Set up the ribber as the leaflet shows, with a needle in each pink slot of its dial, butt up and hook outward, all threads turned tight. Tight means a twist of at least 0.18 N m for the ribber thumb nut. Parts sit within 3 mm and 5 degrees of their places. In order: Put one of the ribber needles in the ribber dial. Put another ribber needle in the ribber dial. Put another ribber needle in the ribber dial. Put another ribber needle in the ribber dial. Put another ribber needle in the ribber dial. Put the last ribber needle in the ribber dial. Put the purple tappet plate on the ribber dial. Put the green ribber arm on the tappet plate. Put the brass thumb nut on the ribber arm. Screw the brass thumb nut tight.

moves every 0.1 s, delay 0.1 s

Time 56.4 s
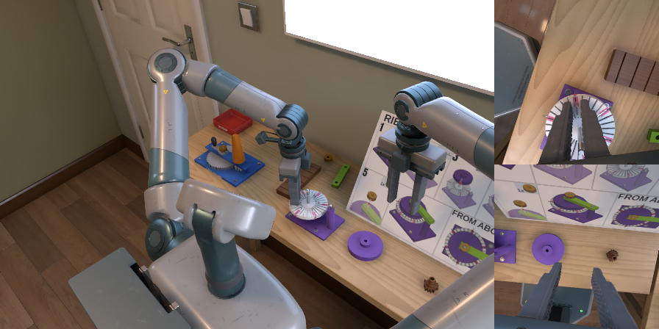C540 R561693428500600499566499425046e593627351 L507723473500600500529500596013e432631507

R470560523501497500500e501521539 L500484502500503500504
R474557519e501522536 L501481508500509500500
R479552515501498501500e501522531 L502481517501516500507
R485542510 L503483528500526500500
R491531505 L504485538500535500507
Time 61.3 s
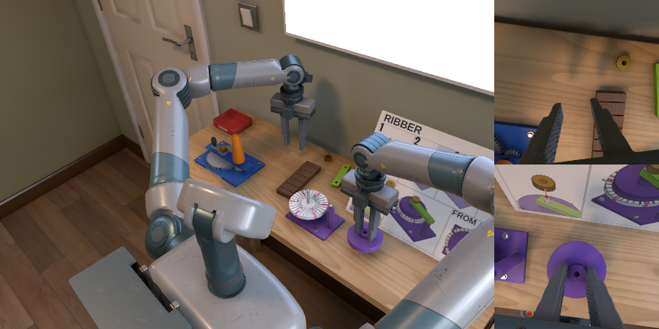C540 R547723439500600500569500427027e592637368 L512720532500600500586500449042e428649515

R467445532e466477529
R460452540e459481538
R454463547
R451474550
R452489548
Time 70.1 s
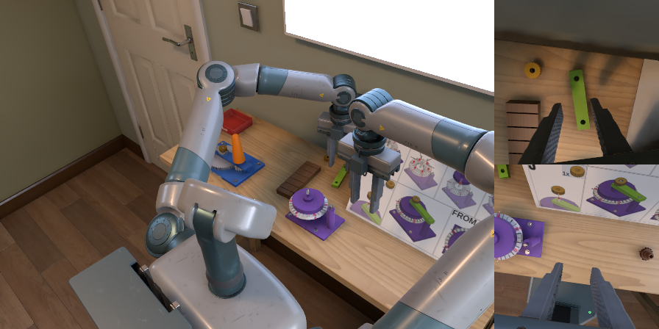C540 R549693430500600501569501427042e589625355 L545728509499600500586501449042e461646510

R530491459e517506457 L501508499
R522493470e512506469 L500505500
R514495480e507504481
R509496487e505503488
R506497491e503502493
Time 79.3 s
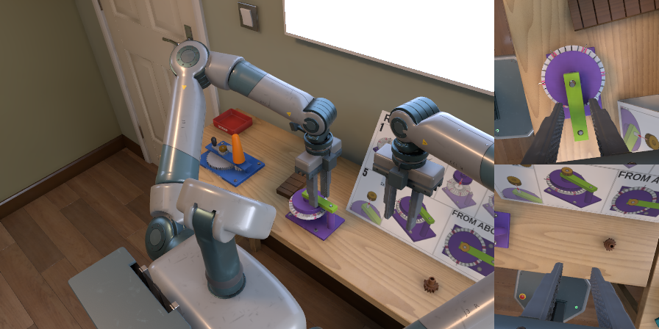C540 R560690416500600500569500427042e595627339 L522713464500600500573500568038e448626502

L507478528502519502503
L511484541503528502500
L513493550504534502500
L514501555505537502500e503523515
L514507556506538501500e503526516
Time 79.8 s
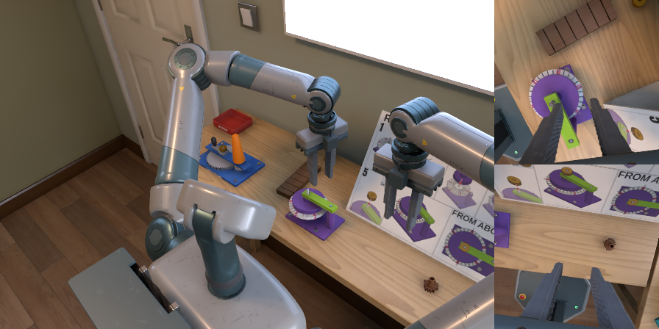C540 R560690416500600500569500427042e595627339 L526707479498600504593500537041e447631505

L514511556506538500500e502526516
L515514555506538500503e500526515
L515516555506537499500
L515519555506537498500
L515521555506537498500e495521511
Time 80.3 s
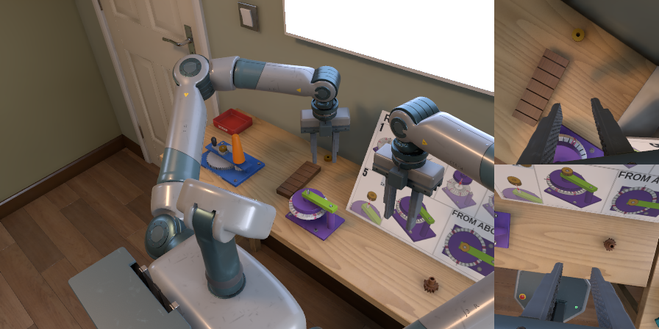C540 R560690416500600500569500427042e595627339 L532712504502599511598500481044e446642512

R499499499 L514524553505536498500e496518509
L513526550504535498500e499513506
L512526543503530498500e501512505
L509524532502523498500e503513505
L506521520501514499500
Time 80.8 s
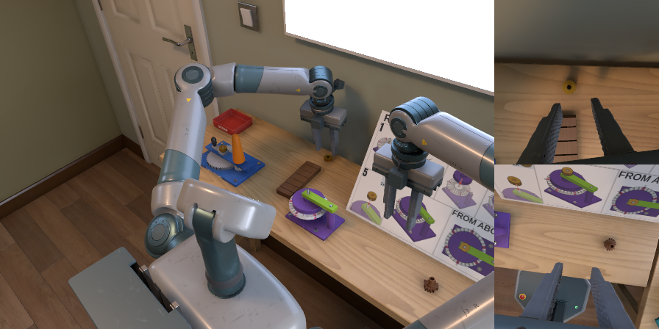C540 R560690417500600500569500427042e595626339 L537723527511599512576500435044e445649515

L503517510501508499500
L502511504
L501507500e504499499
L500504499
hold
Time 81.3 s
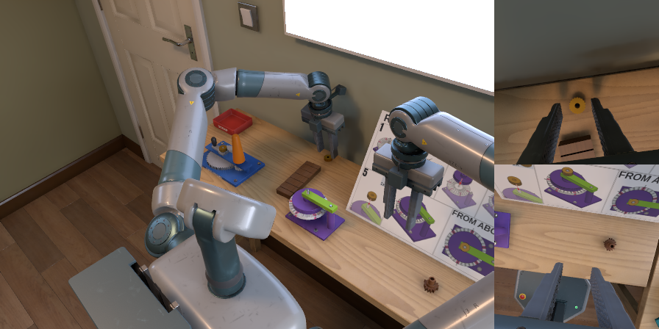C540 R560690417500600500569500427042e595626339 L538730531513598512569500427044e446650516

hold
hold
L500503499
L501508499
L501512499
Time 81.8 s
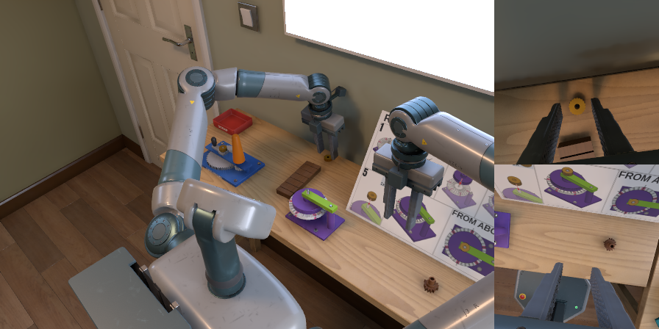C540 R560690417500600500569500427042e595626339 L538731531513598512569500427044e446650516

L501512499
L500510499
L499506499
hold
hold
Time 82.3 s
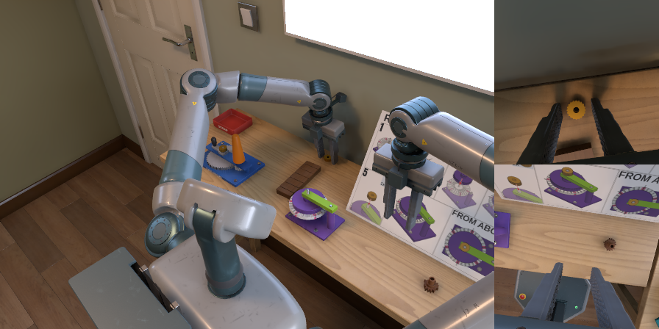C540 R560690417500600500569500427042e595626339 L539736531513598512569500428044e447652516

L500499499
L500499499500500500460
L500499499500500500460
L500499499500500500464
hold
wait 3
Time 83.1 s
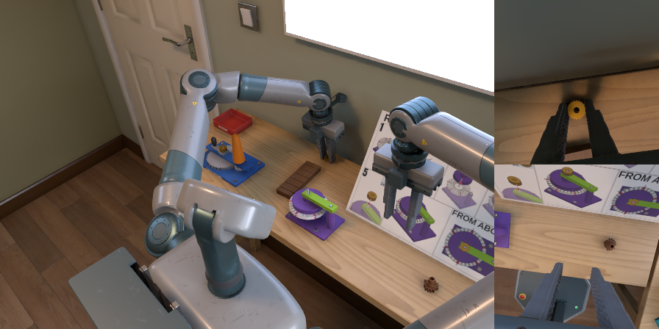C540 R560690417500600500569500427042e595626339 L539736531513598512569500428024e447652516

hold
L499496499
L499492499
L499487497500498500500
L498482494500496500500
L495478487500491500500
L491474479500485501500
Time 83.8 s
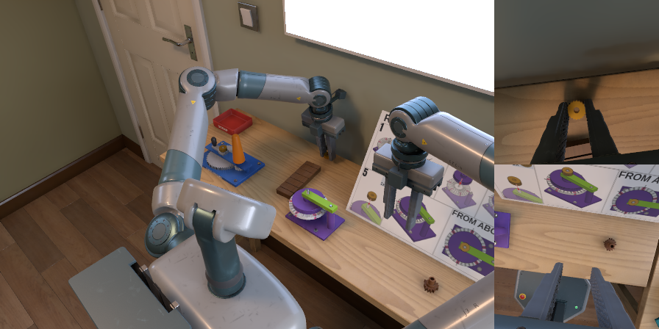C540 R560690417500600500569500427042e595626339 L538731529512598512572500431024e446649515

L487470468500477501500e496478491
L483468459500470501500
L480469454500466500500
L479471451500464500500
L478473450500463500500
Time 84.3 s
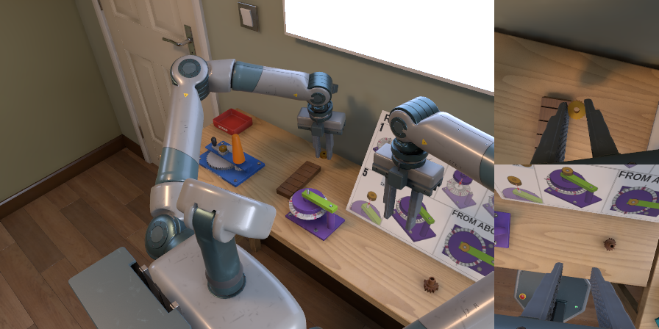C540 R560690416500600500569500427042e595626340 L532718512506598517595499468024e444636509

L478475449499462501500
L478477449499462501500e506477484
L478478449499462501500e507484488
L478481448499462500500e507490491
L478483448499462500500e508492492
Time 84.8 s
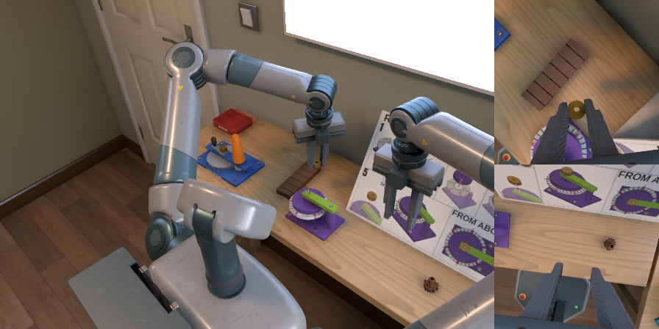C540 R560690416500600500569500427042e595626340 L524709492497598518598500520024e445627503

L479488451499464500500e510497496
L481492455499467501500e510496495
L485499465499474501500e510496495
L490504475499481501500e508496495
L494506485500489500500e506499498
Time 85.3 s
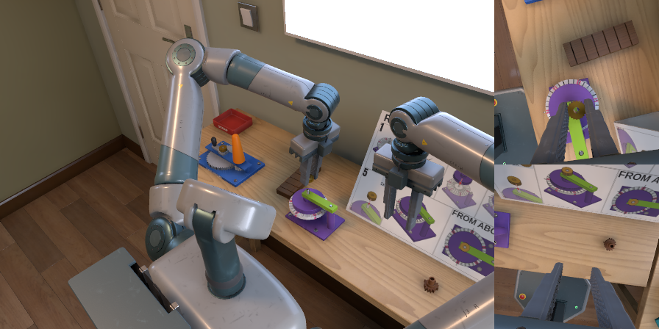C540 R560690416500600500569500427042e595627340 L516706473488598513576500565024e448623499

L497507492e505501500
L498506496
L499505498
hold
hold
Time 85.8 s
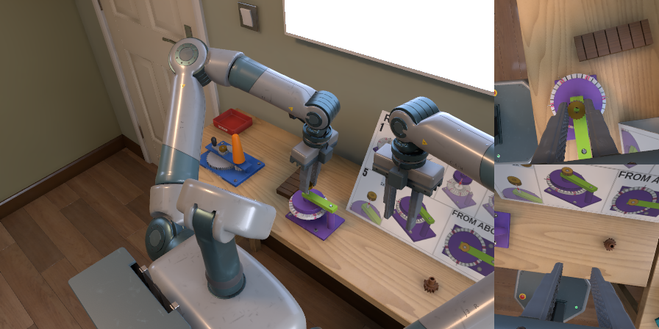C540 R560690416500600500569500427042e595627340 L515709471488598513573500569024e450623499

hold
L499499500
hold
L499500501
L500501501
L500502500
L500502500
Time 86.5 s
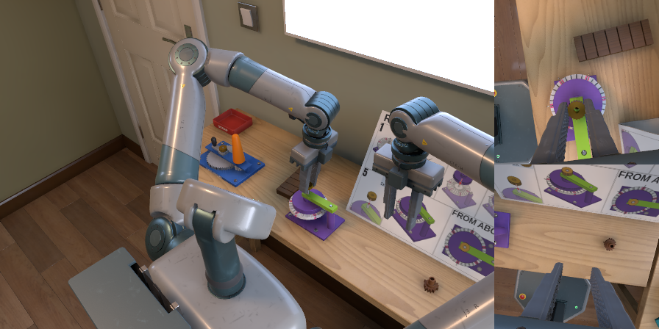C540 R560690416500600500569500427042e595627340 L515709471488598513573500569024e450623500

L499503499
L499503499
L499504499
L499504499
L499504499
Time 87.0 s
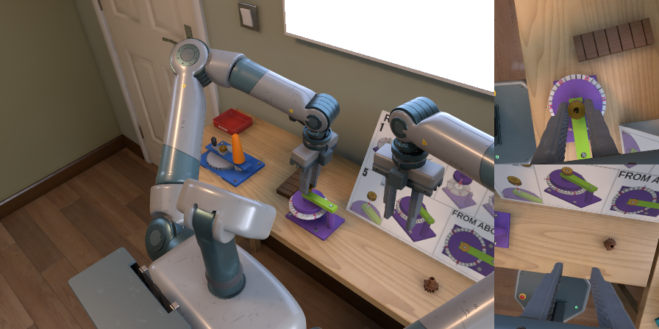C540 R560690416500600500569500427042e595627340 L515711471488598513573500569024e450624500

L499503499
L500502499
L500502499
L499499499
hold
hold
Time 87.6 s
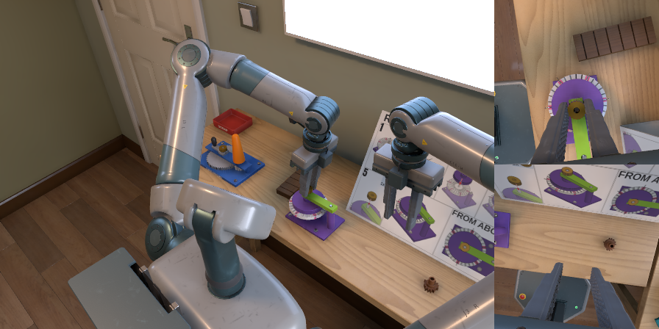C540 R560690416500600500569500427042e595627340 L515712471488598513573500569024e450624500

hold
hold
hold
L500499499500499500510
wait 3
L499499500499499499500
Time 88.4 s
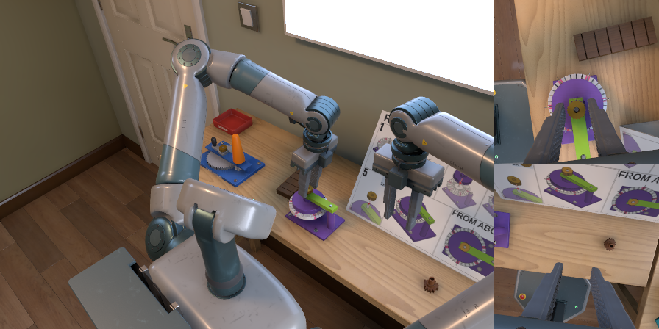C540 R560690416500600500569500427042e595627340 L515712471488598513572500569034e450624500

L499499499498494497500
L499500499496488494500
L500500499495483493500
L500500499494480492500
L500499499494479492500
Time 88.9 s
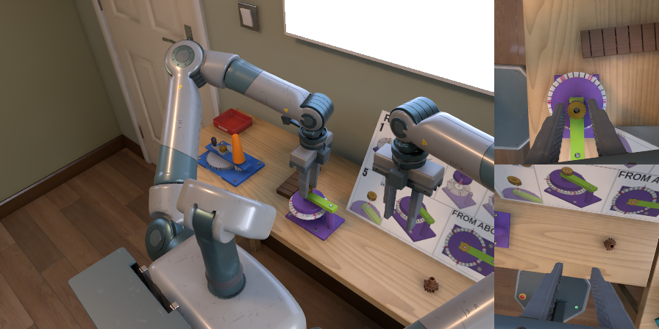C540 R560690416500600500569500427042e595627339 L515713471494600506558499581034e444625502

L500499499495475493500e481505506
L499499499497462495500
L499500499499448498500
L500499499500439499500e499481486
L500499499500436500500
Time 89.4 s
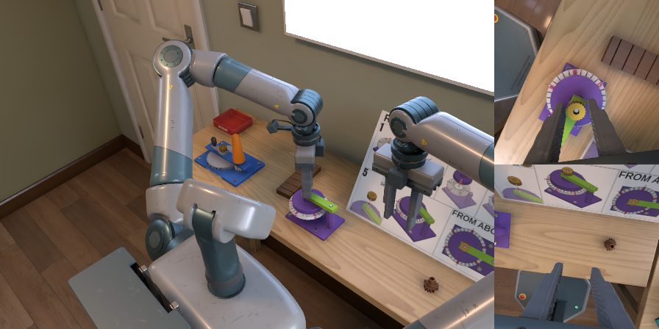C540 R560690417500600500569500427042e595627340 L515713471500600500499500600034e439622500

L500499499500435500500
L499499499500435500500e502476478
L499498499500435500500e502480480
L499498499500435500500e502488488
L500499500501435500500e503495495
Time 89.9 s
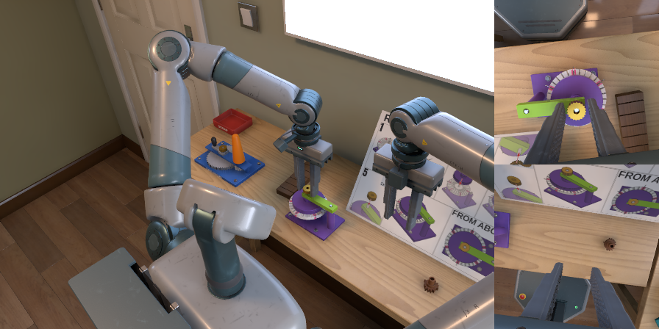C540 R560690416500600500569500427042e595627340 L515712471500600500416500554034e439613491

L499499500501435500500e503499499
L499500499500435500500e502501501
L499499499500442500500e502501501
L500499499500461500500
L500499499
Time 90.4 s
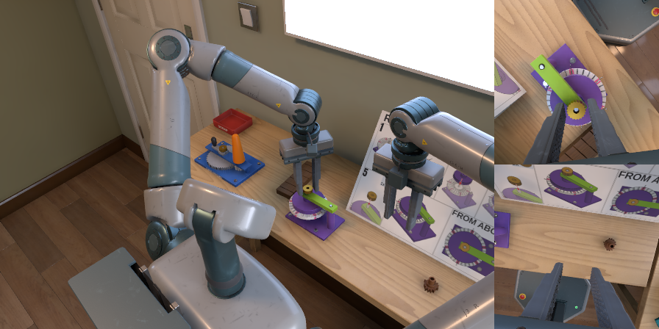C540 R560690416500600500569500427042e595627340 L515713471500600500405500468034e439612491

hold
L499499499500499500466
hold
hold
hold
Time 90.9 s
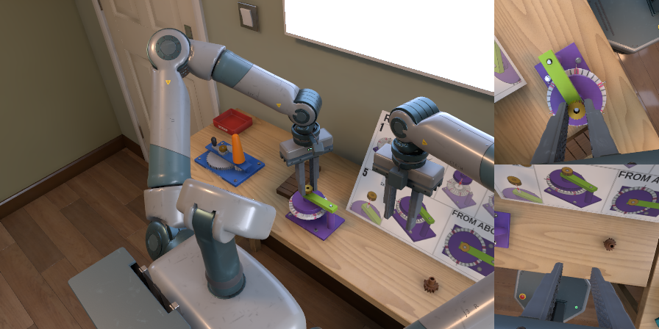C540 R560690416500600500569500427042e595627340 L515712471500600500407500463024e439612491

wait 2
L500499499500523500500e501527525
L500499499500544500500e501539535
L499499499500560500500
L499499499499564499500e501531525
L499499499500565499500e502527521
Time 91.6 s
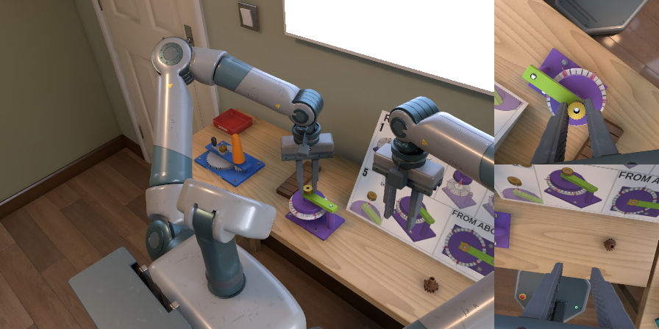C540 R560690417500600500569500427042e595627339 L515712471500600500403500524024e439623501

L499499499500564500500
L499499499500564500500e504524516
L499500499499565500500
L499500499499565500500e504524514
L499500499500565500500
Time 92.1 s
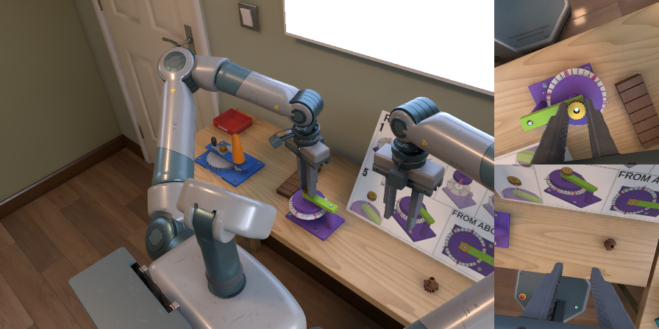C540 R560690416500600500569500427042e595626339 L515713471500600500467500594024e440633507

L499500499500564500500e505521511
L499500499500564500500
L499500499500564500500e506521510
L499500499500565500500
L499500500500565500500e506520509
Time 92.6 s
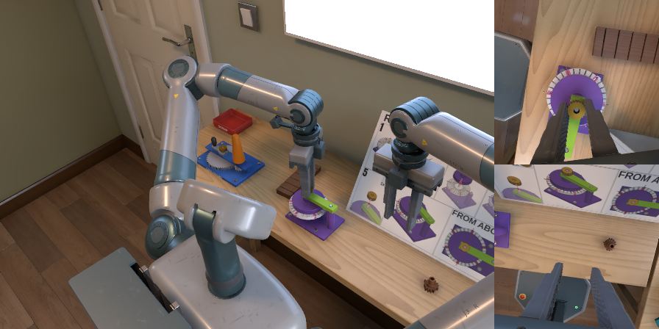C540 R560690416500600500569500427042e595627339 L515713471500600500560500580024e441641512

L499500500500565500500
L499500500500564500500
L499500500500563500500e504506502
L499500500500562500500
L499500500501561500500
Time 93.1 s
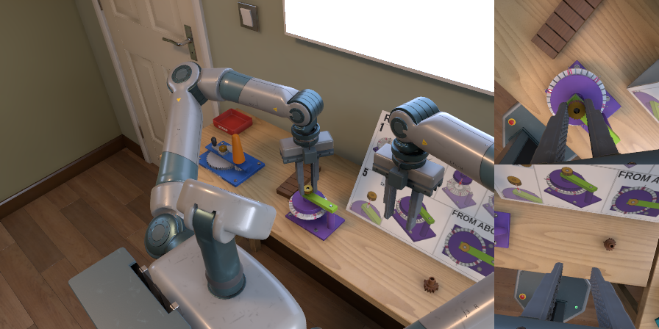C540 R560690416500600500569500427042e595626340 L515713471500600500600500495024e442646514

L499500500501561500500e503502500
L499500500501561500500e501498499
L499500500500562500500
L500500500500562500500e501498499
L500500500500562500500
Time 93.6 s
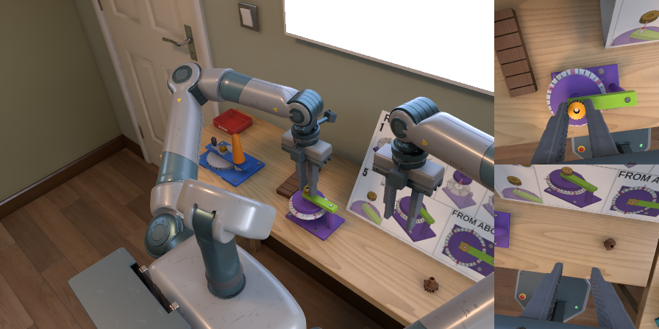C540 R560690416500600500569500427042e595627340 L515713471500600500555500416024e442646514

L500500500501563500500
L500500500501550500500
L500500499500530500500
hold
hold
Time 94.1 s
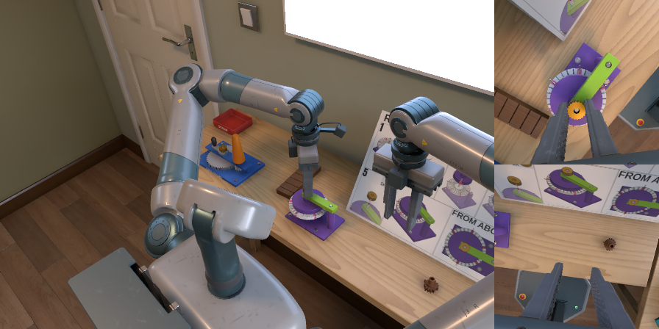C540 R560690416500600500569500427042e595627340 L515713471500600500494500400024e443647515

hold
L500500499500499500510
L500500499500499500509
hold
L499498499501486500500
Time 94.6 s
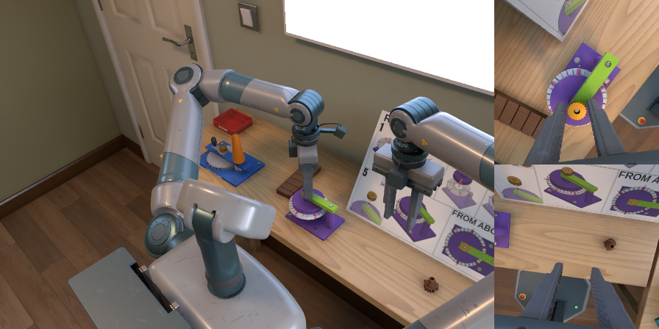C540 R560690417500600500569500427042e595627340 L515713471500600500494500400033e443647515

L499498499501465500500
L499498499500448499500
L499499499500439499500
L500499499500436500500e497483492
L500499499500436500500
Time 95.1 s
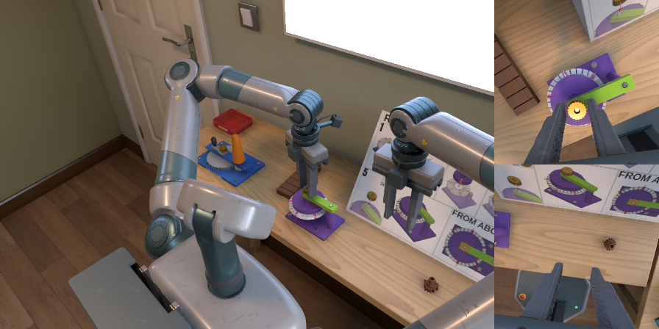C540 R560690416500600500569500427042e595627340 L515713471500600500561500421033e441640512

L500499499500436500500e499485492
L500499499500436500500
L499499499500436500500
L499499499500436500500e498483490
L500499499500436500500
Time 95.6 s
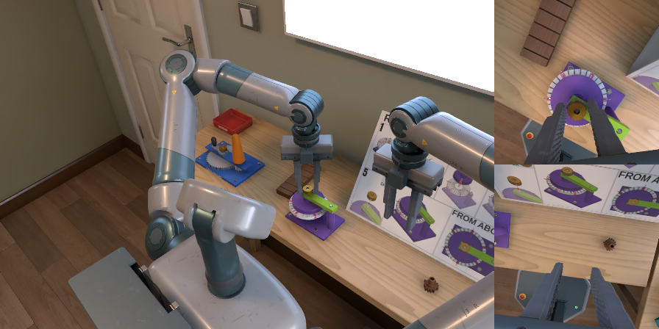C540 R560690416500600500569500427042e595627340 L515713471500600500600500507033e440632507

L500499499500436500500
L500499499500436500500e499481487
L499498499501436499500
L499499499501436500500e500480485
L499499499501436500500
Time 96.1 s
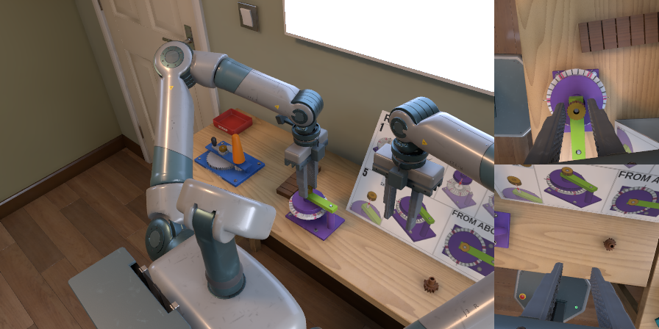C540 R560690416500600500569500427042e595627340 L515713471500600500550500587033e439623501

L500499499500436500500
L500499499500436499500e501477480
L500498499500436499500
L499499499500436500500e503484485
L499499499500436500500e503492492
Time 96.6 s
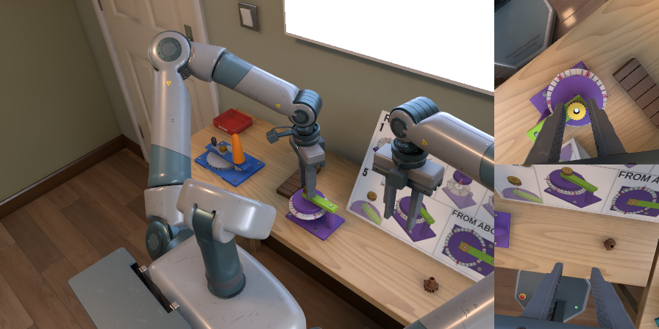C540 R560690416500600500569500427042e595626340 L515713471500600500464500593033e439615493

L500499500500436500500e502499498
L500499500501436500500e502501500
L499499499501436500500e502501501
L499499499500436500500e502501501
L499499499500436500500e502501501
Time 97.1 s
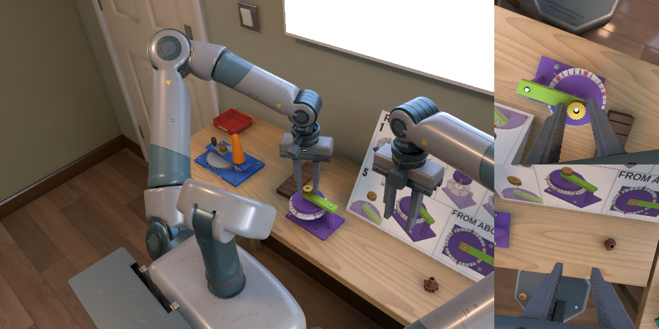C540 R560690416500600500569500427042e595626340 L515713471500600500401500513033e439612491

L500499499500436500500e502501501
L500499499500436500500e503501501
L500499499500449500500e503501501
L499499499500470500500
hold
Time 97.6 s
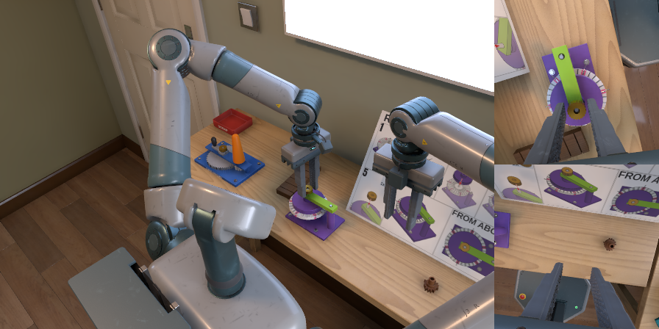C540 R560690416500600500569500427042e595626340 L515713471500600500422500438033e439612491

L499499499500498500467
hold
hold
hold
hold
L499500499500514500500e502519517
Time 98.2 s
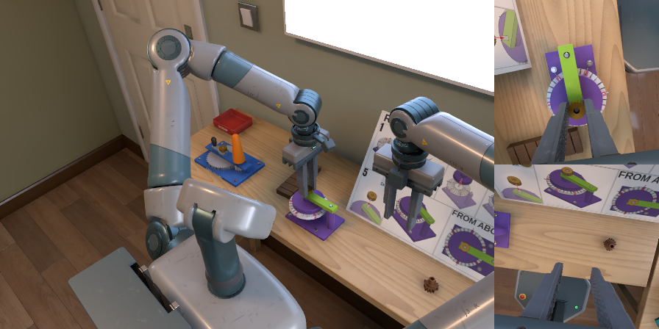C540 R560690416500600500569500427042e595626340 L515713471500600500425500434024e439612491

L499500499500535500500e501539534
L499500499500552500500e502544537
L499500499499561500500
L500500499499564500500e503529522
L499500499500565500500
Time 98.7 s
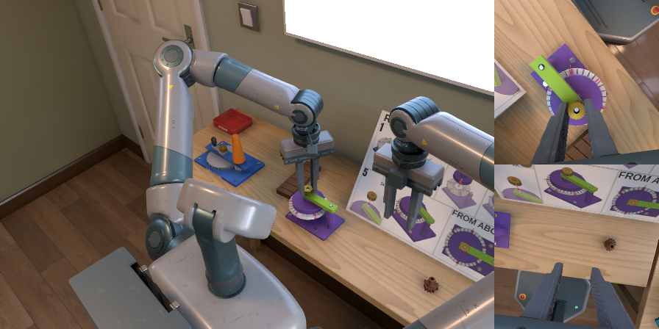C540 R560690417500600500569500427042e595627339 L515713471500600500400500500024e439626503

L499500499500564500500e504524516
L499500499500562500500
L499500499500562500500
L499500499500563500500
L499500499500564500500
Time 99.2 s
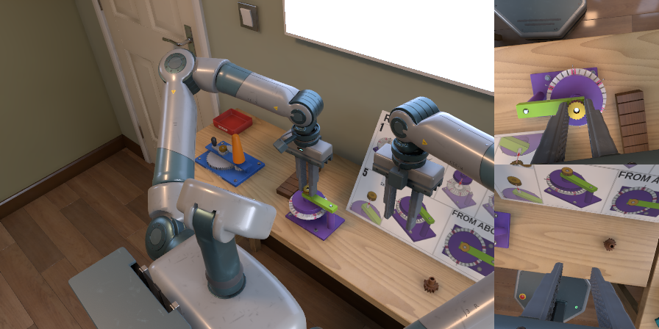C540 R560690416500600500569500427042e595626339 L515713471500600501443500582024e440634508

L499500499500564501500e505518510
L499500499500564501500
L499500499500564501500e506521511
L499500499500564500500
L499500499500564500500e505519509
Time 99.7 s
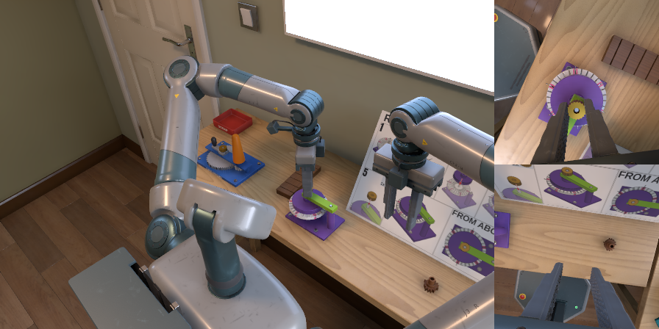C540 R560690416500600500569500427042e595627339 L515713471500600500527500596024e441640511

L499500499500563500500
L499500499500562500500e503508503
L499500500500562500500
L499500500500561500500
L499500500500561500500
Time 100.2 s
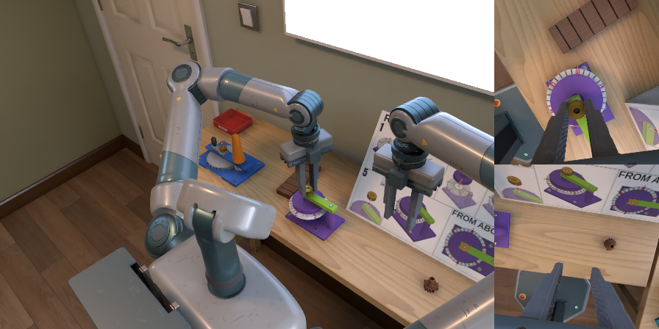C540 R560690416500600500569500427042e595627339 L515713471500600500597500524024e442645514

L499500500500561500500e502498498
L499500500500561500500
L499500500501561500500
L499500500501561500500e502498499
L499500500501561500500
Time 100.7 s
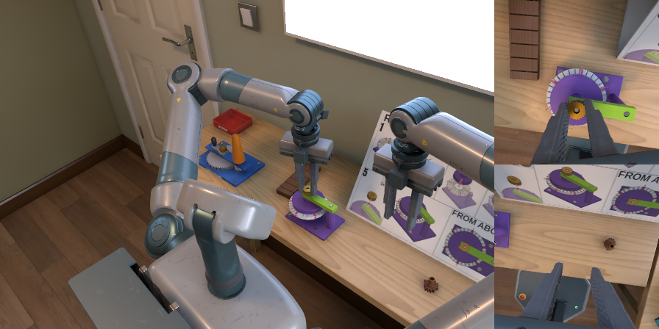C540 R560690416500600500569500427042e595627339 L515713471500600500577500436024e442646514

L499500499501562500500e501496498
L500500499501562500500
L500500499500560500500
L500500499500542500500
L499500499500522500500
